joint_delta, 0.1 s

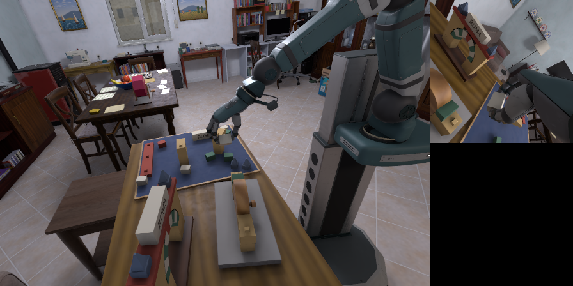R joints 87 13 111 13 -10, 93 -563 243, -10 -13 -99, 19 -98 11, 35, tips 15 20 124, 21 70 126, 4 71 126. Torso joints 636. Base. Camera 672 -590 589, -85 -1 -53, 5 99 -9

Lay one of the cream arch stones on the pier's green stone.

R502500500500499485t501516497i500489497m500494498 B512500501
